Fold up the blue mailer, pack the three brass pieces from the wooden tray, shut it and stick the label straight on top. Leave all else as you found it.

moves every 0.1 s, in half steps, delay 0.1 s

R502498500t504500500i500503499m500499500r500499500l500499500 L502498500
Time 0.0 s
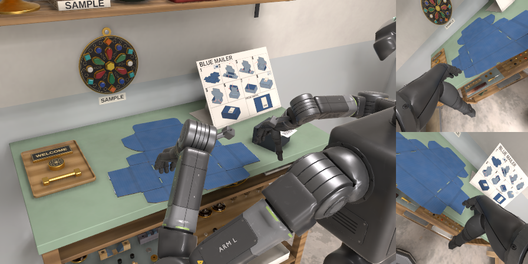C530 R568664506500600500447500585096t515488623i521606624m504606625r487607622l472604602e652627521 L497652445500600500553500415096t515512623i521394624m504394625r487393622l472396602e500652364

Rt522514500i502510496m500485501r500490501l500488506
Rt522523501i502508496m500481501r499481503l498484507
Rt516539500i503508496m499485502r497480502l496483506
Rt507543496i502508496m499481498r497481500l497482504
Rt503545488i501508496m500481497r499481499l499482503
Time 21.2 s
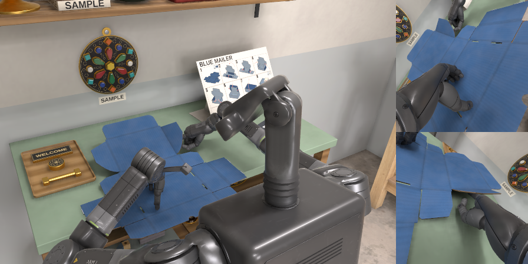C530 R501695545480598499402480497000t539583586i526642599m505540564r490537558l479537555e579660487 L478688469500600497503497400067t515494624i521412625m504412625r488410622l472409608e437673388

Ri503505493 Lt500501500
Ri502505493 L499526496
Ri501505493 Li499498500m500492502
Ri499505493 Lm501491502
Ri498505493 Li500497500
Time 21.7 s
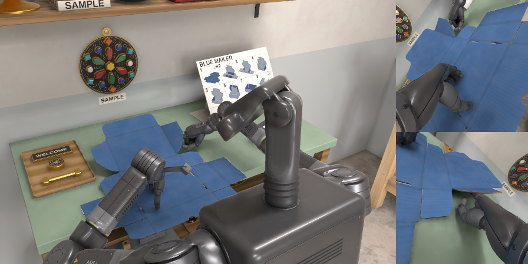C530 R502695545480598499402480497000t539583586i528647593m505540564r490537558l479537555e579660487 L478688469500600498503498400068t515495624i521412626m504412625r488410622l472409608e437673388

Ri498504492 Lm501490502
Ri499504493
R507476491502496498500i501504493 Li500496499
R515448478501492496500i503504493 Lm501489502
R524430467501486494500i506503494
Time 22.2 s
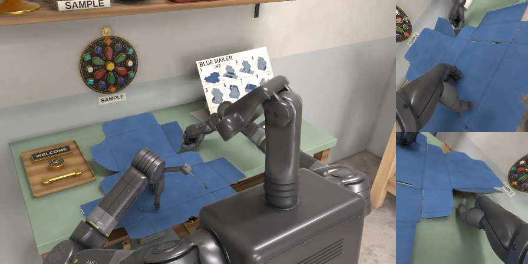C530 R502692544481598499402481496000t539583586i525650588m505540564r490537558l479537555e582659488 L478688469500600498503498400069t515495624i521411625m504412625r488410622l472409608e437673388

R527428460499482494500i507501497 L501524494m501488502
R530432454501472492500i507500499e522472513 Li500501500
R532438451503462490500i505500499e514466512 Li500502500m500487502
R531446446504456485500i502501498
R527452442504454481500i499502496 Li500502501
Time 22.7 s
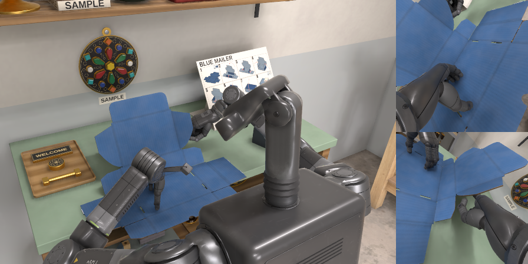C530 R509678535487599497403486478000t539583586i531648591m505540564r490537558l479537555e587655490 L478688469499600498504498400070t515495624i521409625m504412625r488410622l472409608e437673388

R524458438507458479500t499500500i496504494 Li500502501m500487502
R524462432509462479500t496499498i494505492
R511486472505486489500t497497500i495504492 Li500503500m500486502
R490512536497516504500t498495501i498501498
R477538570492540515500t499496500i502498503
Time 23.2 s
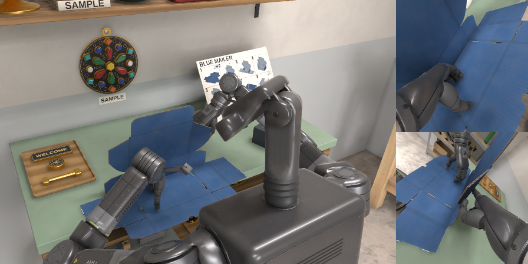C530 R515669523501600501413501451000t536581585i523651586m505540564r490537558l479537555e586650491 L478688468500600498503498400070t515495624i521409625m504411625r488410622l472409608e437673388

R476552564492550519500t499498498i504496506 Li500503500
R472568550494550519500t498501495i507496506
R468578549496544519500t499504496 Lm500486502
R467572545498532514500t502504500i501499500 L499524496
R474556534500520512500t503503503i498499501 Lm500485502
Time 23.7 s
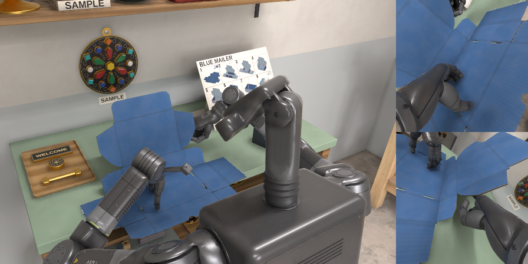C530 R507684537486599497402486487000t534581582i530645595m505540564r490537558l479537555e585659489 L478688468499600498504498400069t515495624i521411625m504411625r488410622l472409608e437673388

R484530520t504502504i495499501 Li500502501
R493516509i494496504
Ri498497503
Rt501500500i501498502
Ri504501500 Lm500485502
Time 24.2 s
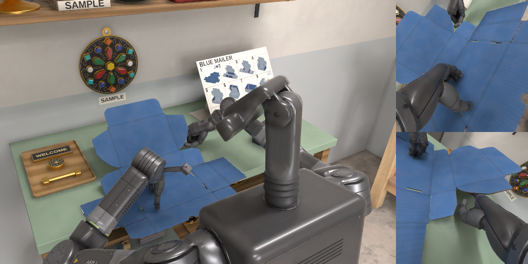C530 R504690540482598498402482493000t538583586i524642598m505540564r490537558l479537555e584660488 L478688468500600498503498400069t515495624i521411626m504411625r488410622l472409608e437673388

Ri506502498 Li500502500
Ri505503497 Lm500484502
R500500502i500501498
Ri496501499
Ri496499500 Lm500484501
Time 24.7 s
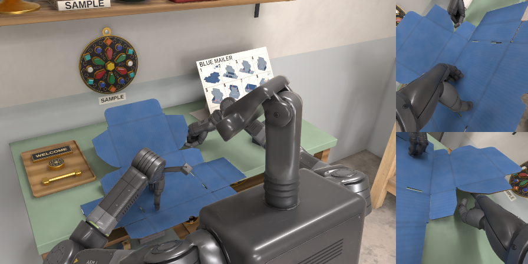C530 R504690540482598498402482493000t539583586i529644596m505540564r490537558l479537555e584661488 L478688468500600498503498400069t515495624i521411626m504411625r488410622l472409608e437673388

R498500502i498499501
hold
Lm500483501
R500498500i501500501 Li500501499
L499504496492500499500
Ri502500500 L496478497496500499500
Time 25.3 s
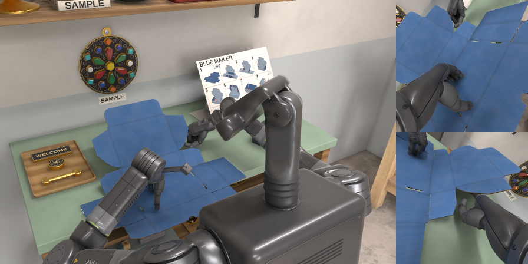C530 R504690541482598498402482493000t539583586i527644597m505540564r490537558l479537555e583660488 L478688468499600497503497400069t515495624i521412625m504411625r488410622l472409608e437673388

Ri501501498 L468468488i500499501
Ri500502497 L432470471500500500500i500498501m500505500
Ri500504495 L405484454m500513499
Ri499505493 L397494451m500513499
Ri499505493 L393500455500500498500m500508499
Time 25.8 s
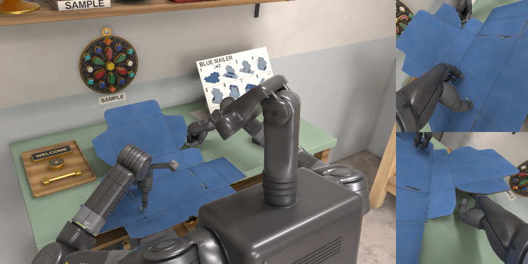C530 R504690541482598498402482493000t539583586i527644596m505540564r490537558l479537555e584660488 L465683462500600497504497400073t515495624i521411626m504405626r488410622l473409608e429669376

Ri499505493 L394502457
Ri500505493 L396502457
Ri501505493 L400502457
Ri502503494 L423512466
Ri503501497 L455528480
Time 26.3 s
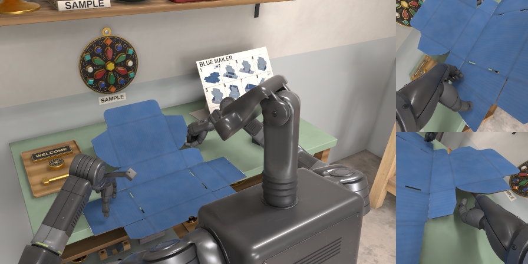C530 R504690541482598498402482493000t539583586i526650588m505540564r490537558l479537555e584660488 L441684453501600497504497400070t515495624i521410626m504410625r488410622l473409608e424665360

Ri503500499 L485528492
Ri502500500 L496516499
Ri500501499
Ri497501499 L502502498
Ri495499501
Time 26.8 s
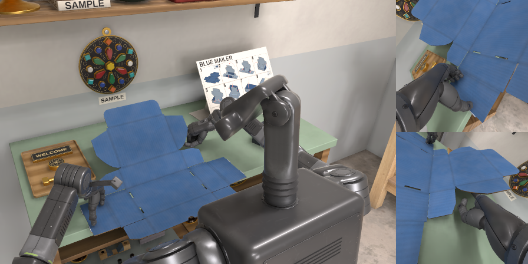C530 R504690541482598498402482493000t539583586i529649589m505540564r490537558l479537555e584660488 L435688450500600497504497400070t515495624i521411626m504411625r488410622l473409608e424666355

Ri495497504 L502504498
Ri496494507 L502508498i500501499
Ri499490511 L502514498
Ri502488513 L502520498m499500501
Ri506490510 L502522498
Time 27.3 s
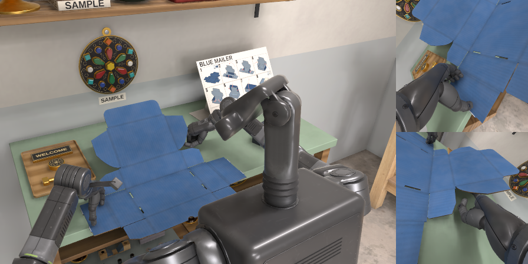C530 R504690541482598498402482493000t539583586i523643597m505540564r490537558l479537555e584660488 L435688450500600498504498400070t515495624i521411625m504411624r488410622l473409608e424666354

Ri508497503
Ri508506494 L501522496i500499501m499498502
Ri504513486
Ri497513485
Ri490511486 L501522496m499497502
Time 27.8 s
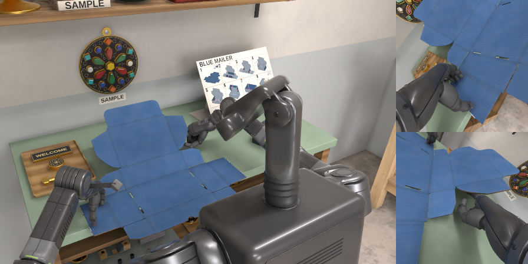C530 R504690541482598498402482493000t539583586i533641599m505540564r490537558l479537555e583660488 L435689451500600500504500400069t515496624i521412625m504412625r488410622l473409608e424666354

R506482487502498500500i487506491 L501524496
R515458472502494498500i487502495e535496506 L501528496i501498500m499496502
R522440465503488494500i494499500 L501530496i501497500
R522432467503478490500i504497504 Lm499495502
R518432467502470488500i514498504 L501532496t500499500i501496500
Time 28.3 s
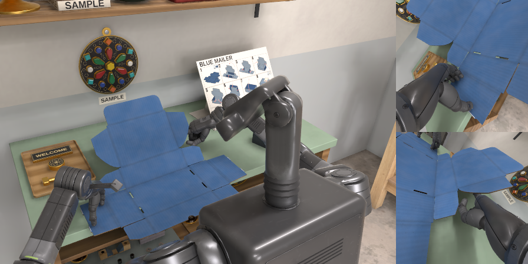C530 R508682536485599499402484487000t539583586i517649589m505540564r490537558l479537555e588658489 L435689451500600501504501400069t515496624i521412626m504413625r488410622l473409608e424666353

R512432466502464486500i514500500 Lm498494502
R509436459504460485500i514502496
R506440453504458485500i512502494 Li501495500m498493502
R507454445506462485500i508504493
R506468439508468485500i500504492
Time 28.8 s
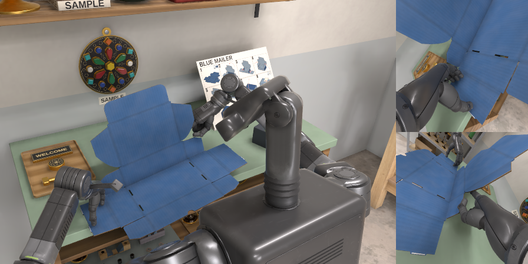C530 R512667526497600499410497456000t539583586i535647591m505540564r490537558l479537554e584648492 L435689451500600501504501400069t515496624i521412626m504412625r488410622l473409608e424666353

R512492434508480483500i491504494 Lm498492502
R518516435510492481500i486498503 Li501495500
R512544450511500478500t499500499i485489513 Lm498492502
R498562468515502476500t496500497i490488515 Lt500499501i501495499m498491502
R482566486513500478500t496501496i502489513
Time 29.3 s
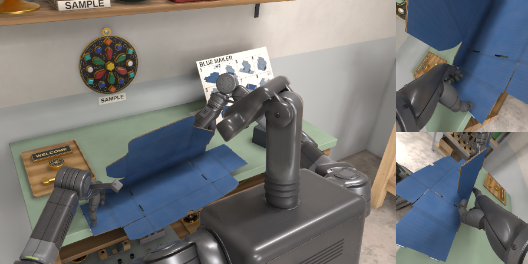C530 R516667513510599507416512447000t540580589i518648589m505540564r490537558l479537554e587651491 L435689451500600501503501400070t514496624i521411626m504412625r488410622l473409608e424666353

R475560495510500483500t495504494i513492511 L499534496i500499500
R484548498505500489500t494509489i513494509 Li499503500m500490502
R498538500503500494500t495509489i513495507 Lm500495501
R510532501t496507490i514499501 Lt505491501i499506501m500500501
R514532502t502503495i509506493l499500500e520510497 Lt504484500i500509501m500503501
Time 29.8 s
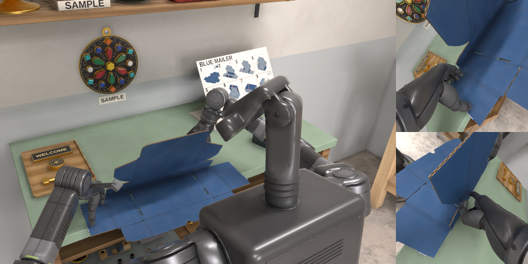C530 R514680511521597514418525449000t532584584i523640601m505540564r490537558l479537554e586656490 L435689451499600500503500400071t511496625i521409625m504412624r488410622l473409608e424666354

R512526502i508506492 Lt504482500i500510501
Ri507505492 Lt504481499m500504500
Ri508502495 Lt504484499m499503500
R498506498i507498500 Lt503490500i500508500m499501500
Ri506493507 Lt503496500i500506500m500499500
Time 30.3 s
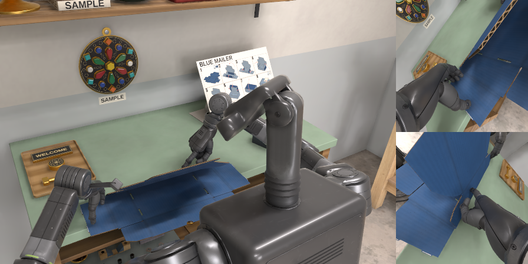C530 R516684512521597513417525450000t535586580i528648590m505540564r490537558l478537554e589657490 L435688451500600500504500400061t512489624i521410626m504414625r488410622l473409608e424666354

R496500499t501500500i504493510 Lt503501500i500504500
R488484502i503495507 Lt503503500i500503500m500497501
R481470509500498498500i502495507
R478464529499498504500i500495507 L503534494t502504501i499502501
R483472553495500509500i498495506
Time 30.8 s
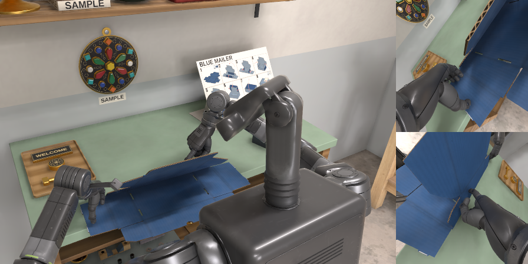C530 R514680513521597513417525449000t536585580i529643598m505540564r490537558l478537554e585653490 L434689451500600500504500400062t513489624i522410625m504415624r488410622l473409608e424666354

R498492575493510511500i496496504 Lt502505501
R517510583497524508500i495500500
R537522570502538498500i498504495
R555526551505544489500i501504495 Li500501500
R569536533506538487500
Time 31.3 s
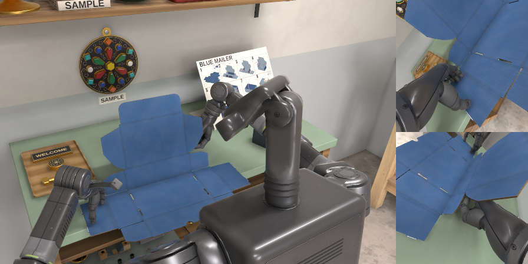C530 R516680528517598507410519461000t536585580i524641600m505540564r490537558l478537554e584650491 L435688451500600500503500400062t512489624i521411626m504414625r488410622l473409608e424666354

R574534515505526489500i502501498
R567516485 Lt503506500
R553494461502506498500
R535484441500506500500e567510491
R519482431500508500500i501499503
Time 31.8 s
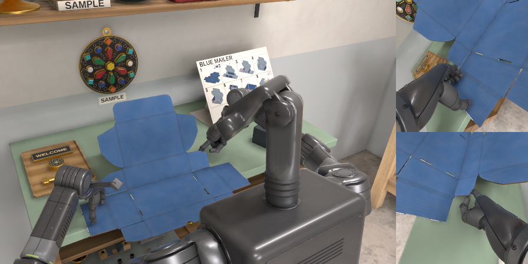C530 R533685528525597506405526481000t536585580i526643596m505540564r490537558l478537554e603656490 L435689451500600500504500400062t512489624i521411625m504414625r488410622l473409608e424666354

R499486428498508498500i501495506
R479490430498508498500i502496505
R460494437498508498500i503499501
R447496448500510500500i503505495
R435502464500510500500i504509488
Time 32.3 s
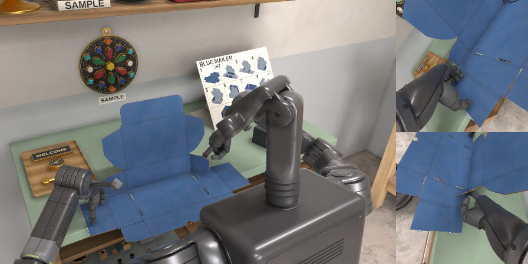C530 R531682511526596503404526488000t536585580i526638603m505540564r490537558l478537554e605658488 L435689451500600500504500400062t512489624i521411625m504414625r488410622l473409608e424666354

R433504482500508500500
R441506498i501505493
R469504506i498505492
R521498505500498500500i495505492
R563492506500494500500i493505492
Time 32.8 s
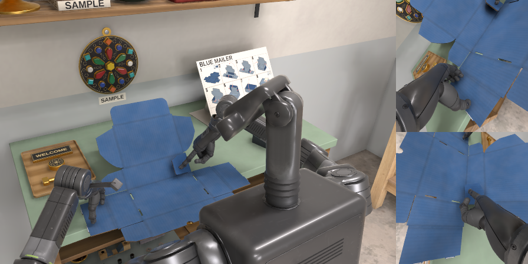C530 R519683508526596502404526493000t536585580i528646594m505540564r490537558l478537554e598659489 L434689451500600500504500400062t513489624i521411625m504414625r488410622l473409608e424666354

R577492522500490500500i494505492
R563496534500490500500i498505492
R534498528500494500500i503501499
Ri505497505
R498500500i504495507
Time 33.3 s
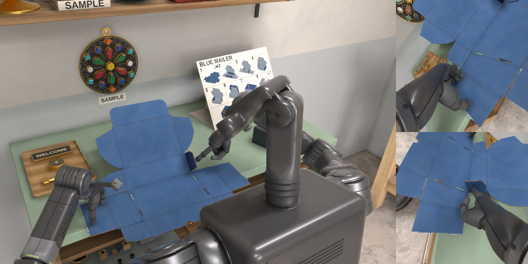C530 R533682514525597504404526487000t536585580i524650588m505540564r490537558l478537555e607658488 L435689451500600500504500400062t513489624i521411625m504414625r488410622l473409608e424666354

Ri502496505
Ri500497504
Ri500498502
hold
R496500501
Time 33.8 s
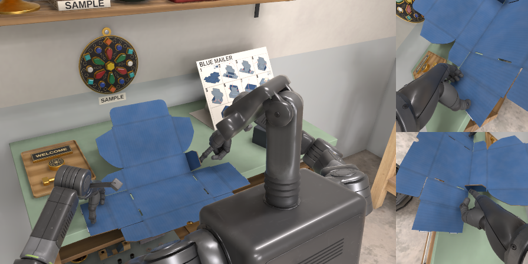C530 R533682513526597504404526487000t536585580i527644596m505540564r490537558l478537554e607658488 L434689451500600500504500400062t513489624i521411625m504414625r488410622l473409608e424666354

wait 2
R498498498
hold
L503534494
R520502479493508507500 L503514494
R548506451482518516500 L503486496496500501500
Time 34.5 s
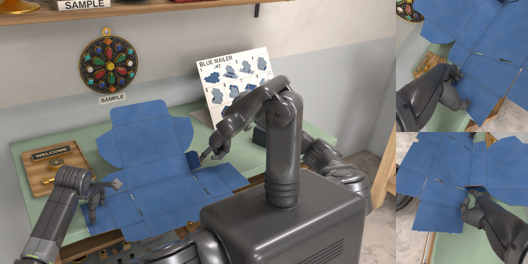C530 R533682513525597504404526487000t536585580i527643597m505540564r490537558l478537554e609658488 L434689451500600500504500400062t513489624i521410625m504414625r488410622l473409608e424666354

R574508430475526523500 L514462502500512502500t501502500i500503500m500499501r500502500l500501501
R583508421473528526500e637508440 L534444510502528504500t500502500i500501500m500498500r499500500l500500501
R572508420473526524500 L550454512502540504500m500499500
R542508448482516514500 L535478508501528504500r500499500l500499500
Ll500499500
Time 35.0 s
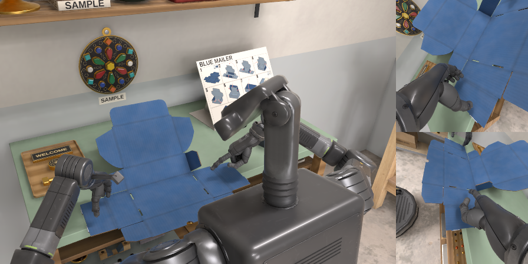C530 R549684495505598481400506504000t536585580i527643597m505540564r490537558l478537554e638660475 L441680453498600501484500401069t515495624i521411625m504411625r487411622l472409608e424664360

R498502498498502500500
hold
hold
hold
R516504472489508507500 L518496502502516502500
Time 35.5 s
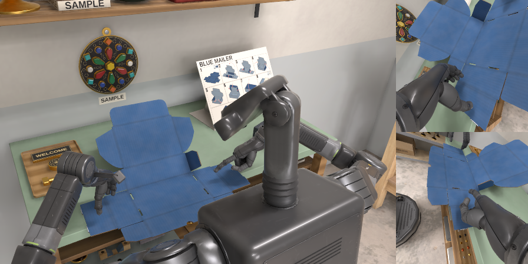C530 R549684494504598479400505506000t536585580i527643597m505540564r490537558l478537554e638660475 L441680453497600500483500401070t515496624i521411625m504411625r487410622l472409608e424664360

R531512444478516517500 L537496509502534504500
R535520415469522522500 L557494517502548504500
R529524399463524527500e594418431 L565496522501552504500
R521524394461522527500e579380443 L566498530500552502500
R515522399463522525500 L565502536500550500500
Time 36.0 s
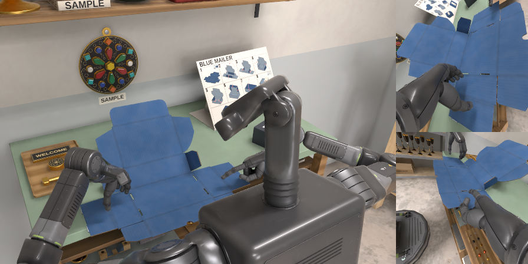C530 R554688479487591461402494519000t536585580i527643597m505540564r490537558l478537554e655651463 L451679456495600503455500410070t515496624i521411625m504411625r487410622l472409609e425665367

R507526400465520523500 L571504547498550498500
R498534393467520522500 L582508560496552497500
R488536391471518522500 L587512565495552495500
R476538390474516519500 L583518562497550494500
R461544404480510517500 L562526546497538494500
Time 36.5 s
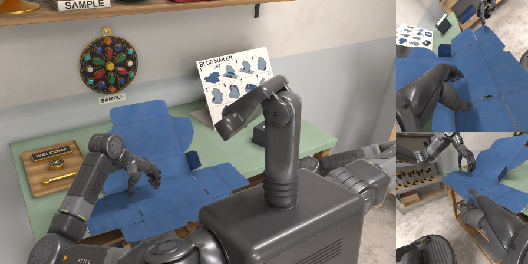C530 R554694452462572441409483538000t536585580i527643597m505540564r490537558l478537554e661629458 L470681469498600502421500439070t515496624i521411625m504411625r488410622l472409609e433665389

R446550424488506516500 L533534524500520498500
R433552452496504515500 L509534505
R428546475500502512500 L498528498
R431534497e449576529 L498516498
R439518514e447542543 L500510498
